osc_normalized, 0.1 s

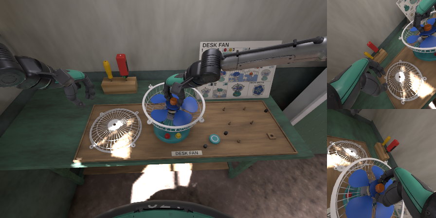R 466 -40 1028, 0 -2 -100, 75 66 -1, 31, tips 14 23 124, 23 70 126, 6 69 126, -9 40 65, -21 39 58. L 410 253 1090, 0 0 -100, -98 22 0, 23, tips 15 -28 124, 24 -66 125, 7 -65 126, -10 -40 66, -21 -39 60. Base. Head 0 49. Camera 88 0 1428, 64 0 -77, 0 -100 0

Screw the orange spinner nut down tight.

[0.005, 0.003, 0.007, 0.000, -0.004, 0.179, 0.36, 0.000, 0.000, 0.000, 0.000, 0.000, 0.000, 0.000, 0.000, 0.000, 0.000, 0.000, 0.000, 0.000, 0.000, 0.000, 0.000, 0.000, 0.000, 0.000, 0.000, 0.000, 0.53, 0.000, 0.000, 0.000, 0.000, 0.000, 0.000, 0.000, 0.000, 0.000, 0.000, 0.000, 0.000, 0.000, 0.000, 0.000, 0.000, 0.000, 0.000, 0.000, 0.000]
